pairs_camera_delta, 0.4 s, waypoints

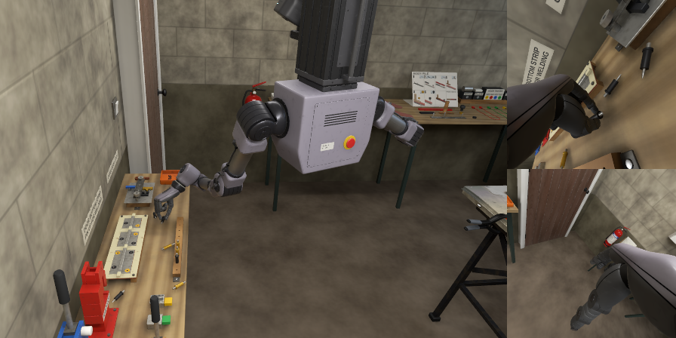R 350 -223 1924, -5 88 46, -46 -43 77, 96, tips 15 -12 123, 26 105 124, 5 106 125, -16 106 122, -40 102 103. L -395 209 1736, -4 100 8, 96 2 28, 1, tips 15 -34 124, 21 -56 125, 5 -44 67, -12 -41 60, -27 -38 55. Base. Camera 1892, 5 -88 -46

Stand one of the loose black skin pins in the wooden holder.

R: position x=+0 y=+0 z=+0 | L: position x=+15 y=-20 z=-47 rotation rx=-16.1 ry=+18.5 rz=-2.3 grip=-1 thumb thumb_x=+1 thumb_y=-5 thumb_z=-1 index index_x=+0 index_y=+5 index_z=-2 middle middle_x=+0 middle_y=+0 middle_z=+0 ring ring_x=+0 ring_y=+0 ring_z=+0 little little_x=+0 little_y=+0 little_z=+0 | base forward=+0 left=+0 turn_left=+0.0
